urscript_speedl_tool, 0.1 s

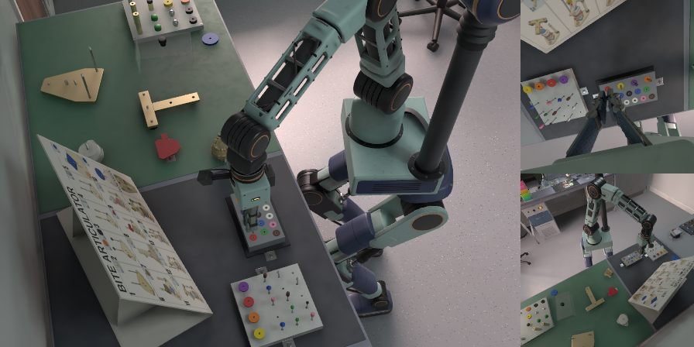R -35 1039 642, 0 100 0, -32 0 95, 6. Base. Camera 1138, -1 80 60, 100 1 0

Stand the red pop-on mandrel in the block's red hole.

speedl(in_tool([0.000, 0.000, 0.000, 0.00, 0.00, 0.00]), a=5)
rq_move(255)
set_base([0.000, 0.000, 0.00])
